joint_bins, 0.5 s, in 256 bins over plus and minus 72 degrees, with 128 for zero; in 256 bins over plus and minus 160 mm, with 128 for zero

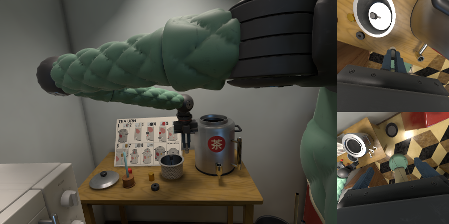R joints 119 29 -92 101 -63 96 -106, 687 1 705, 0 0 -100, 0 -100 0, 110. L joints 83 81 -106 122 76 -71 61, 563 480 205, 0 0 -100, 30 -95 0, 10. Torso joints 802. Base. Camera -262 317 595, 93 27 -25, 26 -96 -8

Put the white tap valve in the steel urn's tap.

128 128 128 128 128 128 128 255 124 110 130 135 122 125 154 1 127 128 128 128
